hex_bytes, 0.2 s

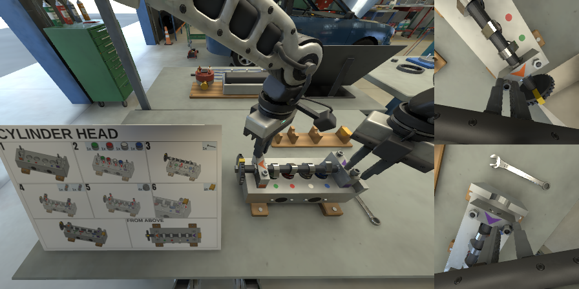R 322 279 184, 0 100 0, 64 0 -76, 22. L 111 280 240, 0 100 0, -76 0 -65, 12. Base. Head 0 47. Camera 430, 0 73 68, 100 0 0

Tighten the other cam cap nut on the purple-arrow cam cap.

80280180A8028024EBFF9800800800800800800FFF800800800800800
